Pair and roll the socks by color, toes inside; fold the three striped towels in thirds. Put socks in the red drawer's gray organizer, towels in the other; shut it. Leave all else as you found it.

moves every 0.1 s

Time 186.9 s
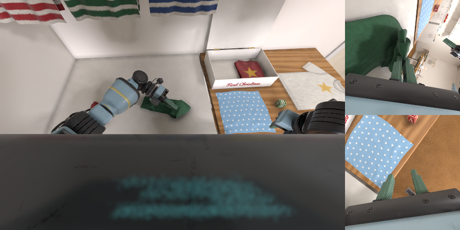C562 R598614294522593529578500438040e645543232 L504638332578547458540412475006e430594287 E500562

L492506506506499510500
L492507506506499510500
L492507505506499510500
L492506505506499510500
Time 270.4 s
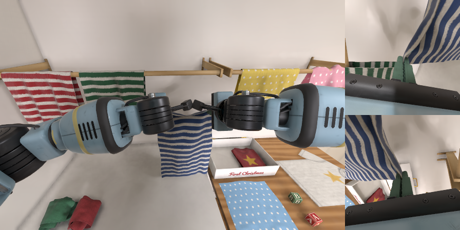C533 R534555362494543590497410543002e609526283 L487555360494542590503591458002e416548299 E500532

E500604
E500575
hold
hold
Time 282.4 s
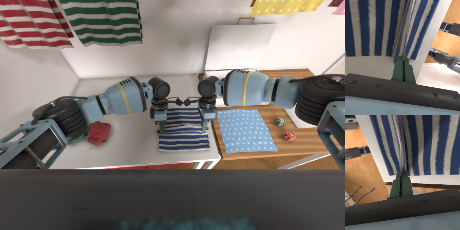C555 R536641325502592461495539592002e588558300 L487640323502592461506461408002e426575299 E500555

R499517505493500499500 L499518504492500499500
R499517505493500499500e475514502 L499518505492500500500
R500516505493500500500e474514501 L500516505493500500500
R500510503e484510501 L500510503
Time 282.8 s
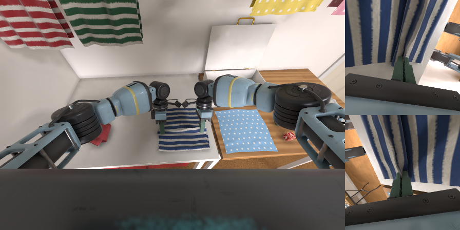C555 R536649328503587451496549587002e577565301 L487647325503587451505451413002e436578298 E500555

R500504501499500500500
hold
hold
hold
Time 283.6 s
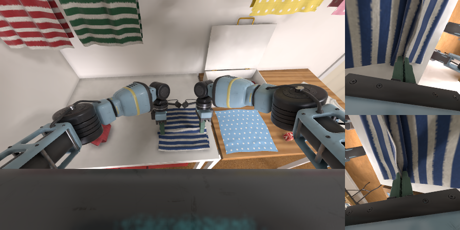C555 R536648327503588452495548588002e578565300 L488646324503587452505452413002e435578298 E500555

R501481491506500500500 L501481491506500500500
R501481489505500501500 L501481490505500500500e478491502
R501481489505500501500 L501481490505500500500
R501481491505500500500 L501481491505500501500
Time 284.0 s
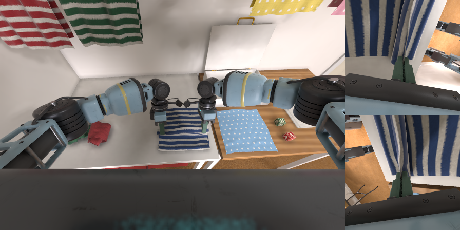C555 R537639323502592460495540591002e588558300 L488638320503592460505460409002e425575299 E500555

R501481491506500500500e516481498 L501482491505500501500
R500482490506500500500 L501482490505500500500
R501483487506500501500 L501482488506500500500
R501484484507500501500 L501484485507500500500
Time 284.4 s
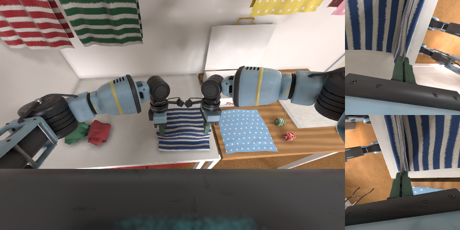C555 R537632318502595469495531595002e596550298 L488630315502595468506468405002e419572299 E500555

R501484483507500500500 L502485483507500501500
R501485483507500500500 L502485482507500501500
R502485483507500500500 L501484483508500500500
R502485483508500501500 L501485483508500500500
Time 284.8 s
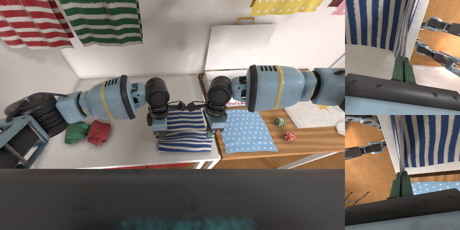C555 R537625310501598480495520598002e603545295 L488624308502598480506480402002e414570298 E500555

R501491483507500501500 L501490483507500501500
R501498483506500500500 L502497483506500501500
R501501484506500500500e506495497 L502501484505500500500
R501500485506500500500 L501501485505500500500e498499500
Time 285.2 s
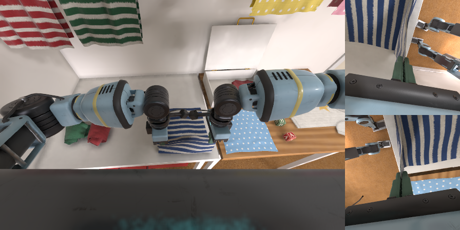C555 R538624304501599489495511599002e607542292 L489622301501599488506488401002e412569298 E500555

R501500484506500500500 L501501484506500501500
R501501485505500500500 L501500485506500501500
R501503497501500500500 L501503497501500500500
R499503512496500500500 L499504512496500499500
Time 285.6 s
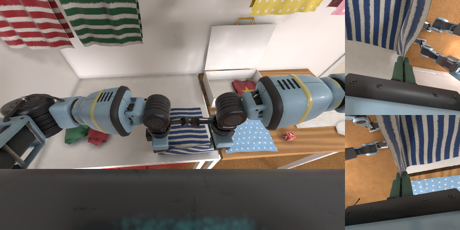C555 R538624300501600494495506600002e609542292 L489623298500600494506494400002e412569299 E500555

R498507518493500500500 L498507518493500499500
R499511516493500500500 L498511516494500500500
R499512513494500500500 L499513513494500500500
R499513512495500500500 L500513512494500499500
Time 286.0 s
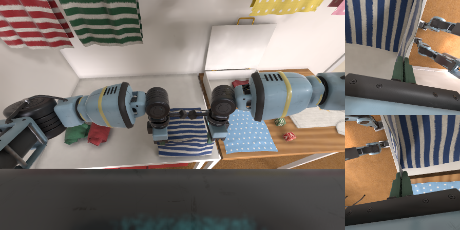C555 R537629307501599484495516599002e606544293 L488628304501599483506483402002e413571298 E500555

R499513513494500500500 L499512513494500499500
R499512513494500499500 L499512513494500500500
R499512513494500499500 L499513513494500500500
R499513512494500500500 L499513512494500499500
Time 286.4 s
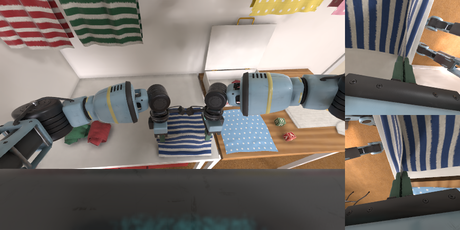C555 R537634312502597475495525597002e601549296 L488633309501597474506474404002e415573298 E500555

R499513513494500500500 L499513513494500499500
R499513514494500500500 L499513513494500500500
R499513514494500500500 L498514513494500500500
R499514513494500499500 L499514513494500499500
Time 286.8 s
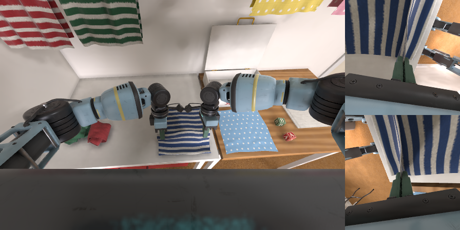C555 R537640318502594466495534594002e595554298 L488639315502594465506465407002e420575298 E500555

R499514513494500499500 L499513514494500499500
R499514513493500500500e478511505 L499513514494500500500
R500513514493500500500e477511505 L498513514494500500500
R499513514494500499500 L499513513494500500500
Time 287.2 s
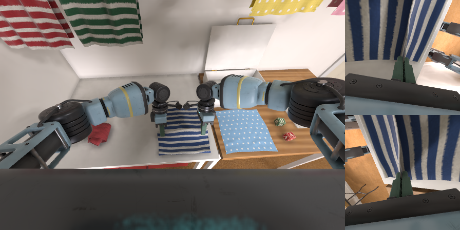C555 R537645323502590457495543590002e586560300 L488644320503590457505457410002e427577298 E500555

R499514514494500499500 L499514513494500500500
R499512514494500500500 L499512513494500500500
R499508508 L499509508
R500504503 L500504503499500500500
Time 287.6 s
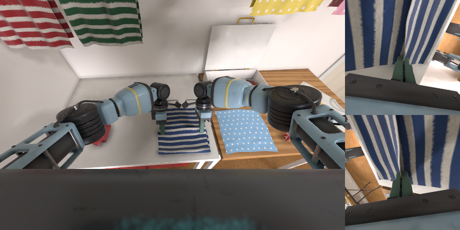C555 R536650328503587450496550587002e575566300 L487649325503586450505450414002e437578298 E500555

hold
hold
R500500500
R500500500499500500532 L499500500500500500532
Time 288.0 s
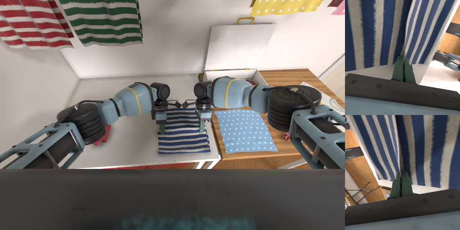C555 R536650328503587450496550587002e575566301 L487649325503586450505450414002e437578298 E500555

R500497501 L499497501
R500494501 L500494502
R500493503 L500493503
R500494505 L500494504
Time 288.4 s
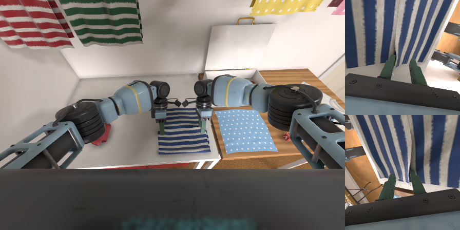C555 R536648329503586450496550586034e575565301 L487647326503587450505450414034e437577298 E500555

R499495506 L500495506
R499496507501500500500 L500496507501500500500
R499496507 L499496507
R499496507502500500500 L500495507501500500500
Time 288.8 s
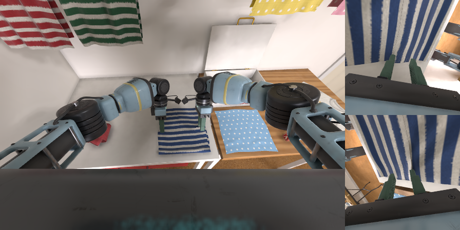C555 R536646332503587451496549587034e574564301 L487645329503587451505451413034e438576299 E500555

R499496507 L500496507501500500500
R500496507 L500496507501500500500
R500496507501499500500 L499496507501500500500
R500496507502500500500 L499496507502500500500
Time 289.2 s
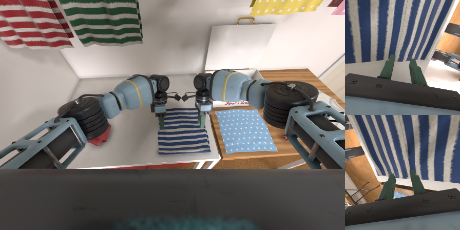C555 R536644335503588452495548588034e572564302 L487643332503588452505452412034e440574300 E500555

R500497505 L499497505
R500499502
L500500500
hold
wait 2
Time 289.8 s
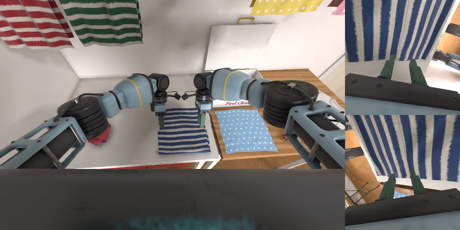C555 R536644336503588453495547588034e572563302 L487643333503588453505453412034e440574300 E500555

R500499510504500500500 L499499511504500501500
R499498521509500500500 L498498521509500501500
R498497526511500501500 L499496526511500501500
R498497525511500501500e497492503 L498497525511500501500
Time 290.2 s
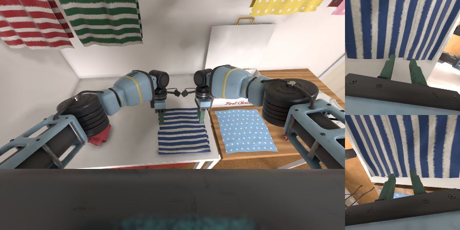C555 R536643343502593462495538592034e571562302 L486642340502593462506462408034e441571301 E500555

R498496525511500501500e497491503 L499496525511500501500
R498497526512500501500 L498498525512500501500
R498503526513500501500 L498503527513501501500
R498507528515500501500 L498507528515501501500e499496502
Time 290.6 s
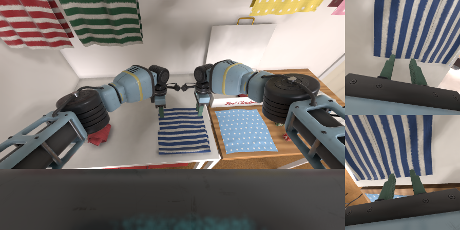C555 R535643354501598479495521598034e570560303 L486641351501598479506479402034e443569302 E500555

R498509528516500501500 L498508528516500501500e497497501
R499508526516500501500 L497508527516500501500
R499505516510500501500 L499505517510500500500
hold
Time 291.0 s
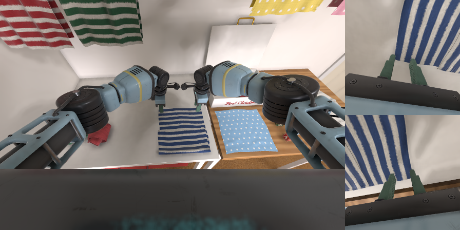C555 R534646364500600499494501600034e570560303 L485645361500600499506499400034e442569302 E500555

R500500501501500500500
hold
hold
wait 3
L500501499
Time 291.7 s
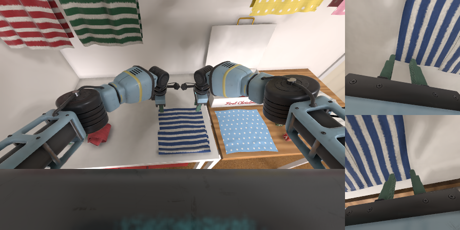C555 R534646364500600500494500600034e570560303 L485645361500600499506499400034e442569302 E500555

hold
hold
hold
R501506502498500500500 L500505501499500500500
R503511503497500499500 L500510502497500500500
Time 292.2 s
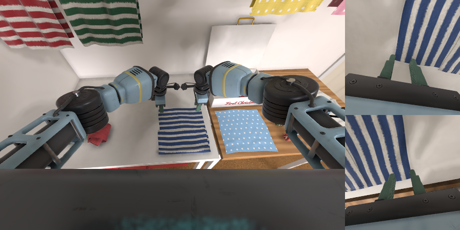C555 R535646365500600499494501600034e569561303 L485646362500600499506499400034e443569302 E500555

R503514504497500499500 L501513502496500500500
R503512504497500500500 L501511502497500500500
R501508501 L501507500
hold
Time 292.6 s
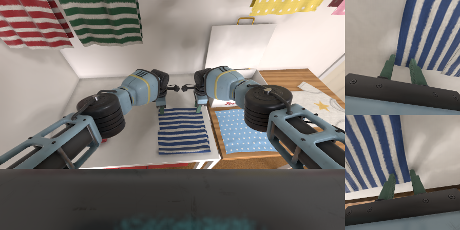C555 R535651366500600495494506600034e559567301 L486650362501600494506494400034e454570299 E500555

hold
R501500500
hold
hold
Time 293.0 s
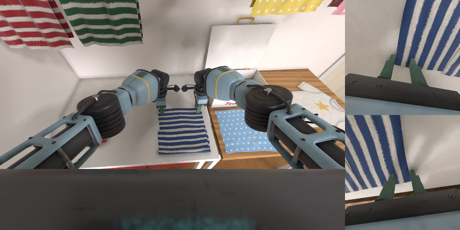C555 R536651366501600495494505600034e560567302 L486650362500600495506495400034e454570299 E500555

R499502500 L500502500
R499505500 L499505500
R500506500 L500506500
R501505500 L500504500e523499494
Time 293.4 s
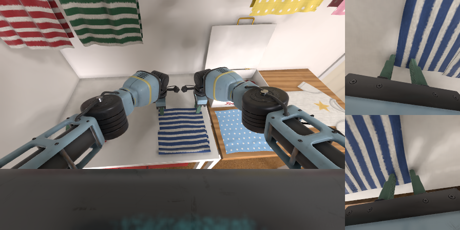C555 R536652366500600495494505600034e558568301 L485652362501600495506495400034e457571298 E500555

L501502500e519498495
Le508500498
hold
hold
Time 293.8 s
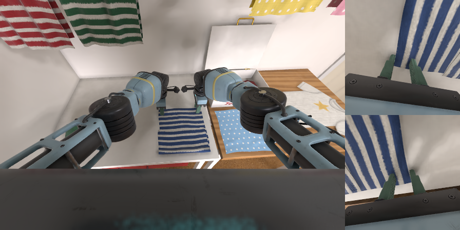C555 R536653366501600495494505600033e557568301 L486652362501600495506495400034e462570297 E500555

L499503500
hold
L499504499
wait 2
R500504498499500500495 L499504499499500500495e490504503
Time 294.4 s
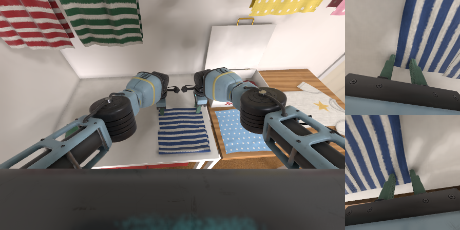C555 R536653366501600496494504600034e557568301 L486652363501600495506495400034e462570297 E500555

R500504497 L500504498e483505504
R500503496499500500495 L500503497499500500495
R501503495 L500503496
R501502496499500500495 L500503496499500500495
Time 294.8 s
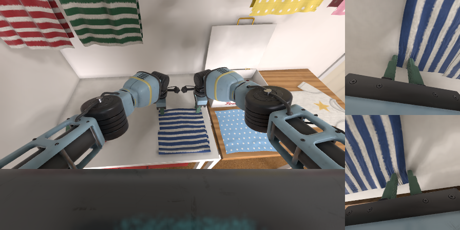C555 R536653365501600495494505600024e561567302 L486652362501600495506495400024e455571299 E500555

R501502496 L500503495
R500502496499500501495 L499502495499500500495
R500501497 L499502496
R500501498500500500495 L499502498500500500495
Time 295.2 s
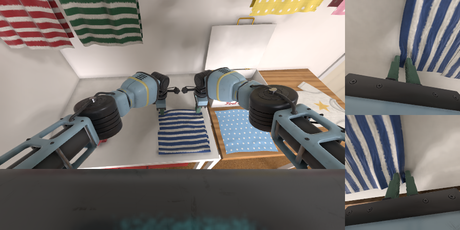C555 R536653364500600495494505600014e563567302 L486652360501600495506495400015e451572299 E500555

L500502498
R500501499500500500497 L500502498499500500497
L499502499
R501501500500500500497 L499502499500500500497
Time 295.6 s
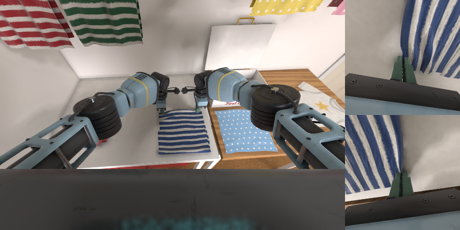C555 R536653363501600495494505600004e564566302 L486652360501600494506494400004e451572299 E500555

hold
R500501500
hold
hold
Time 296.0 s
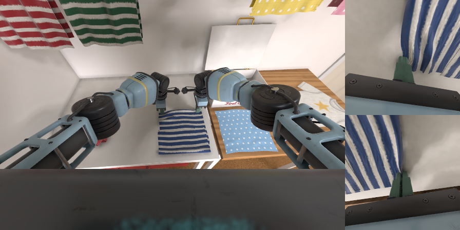C555 R536653364501600495494505600003e564566302 L486652360501600495505495400000e450572300 E500555

R500501500499500500505 L500502502500499501534
L499502504
R500501500500500500500 L499502505501500500500
L499502504
